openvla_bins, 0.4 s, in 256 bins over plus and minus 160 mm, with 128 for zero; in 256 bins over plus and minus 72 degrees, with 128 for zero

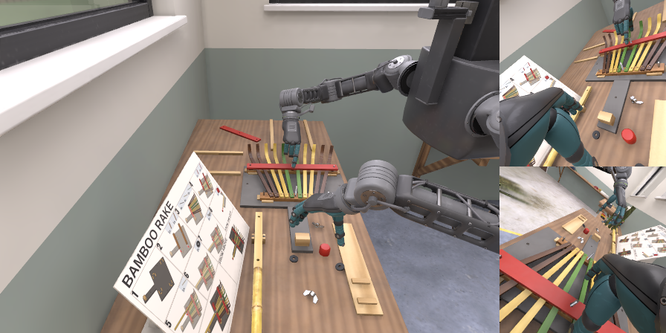R 164 -35 1143, -2 85 53, -4 53 -85, 67, tips 15 -9 124, 15 102 125, 6 44 75, -10 41 66. L 172 156 741, 0 84 54, 74 36 -56, 96, tips 15 12 123, 21 -106 124, 4 -106 125, -13 -107 122. Base. Camera 650, 0 -84 -54

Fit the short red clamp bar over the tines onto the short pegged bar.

97 91 164 128 138 134 89 128 140 117 129 113 115 128 128 128 128 128 128 128 128 128 128 128 128 255 128 128 128 128 128 128 128 128 128 128 128 128 128 128 128
